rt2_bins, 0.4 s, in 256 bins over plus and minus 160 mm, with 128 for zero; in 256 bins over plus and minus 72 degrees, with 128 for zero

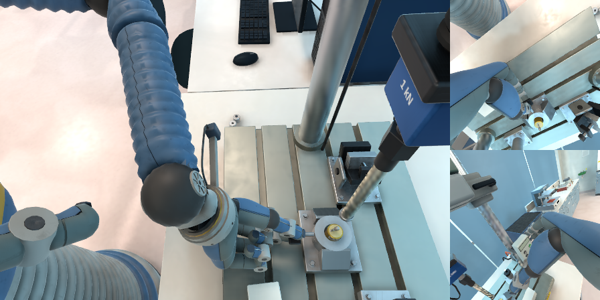R 543 -112 555, 77 26 -58, 35 -93 5, 154, tips 26 -17 196, 37 167 199, 7 168 200, -22 168 194. L 731 88 152, 88 0 -47, 47 1 88, 0, tips 27 -58 197, 30 -92 199, 11 -71 108, -18 -67 96. Camera 643 -105 768, -5 54 -84, 100 1 -6

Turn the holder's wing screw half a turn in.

0 128 128 128 128 128 128 0 128 128 128 128 128 128 128 128 128 128 128 128 128 129 127 178 135 103 255 128 125 127 129 131 127 128 127 126 127 127 126
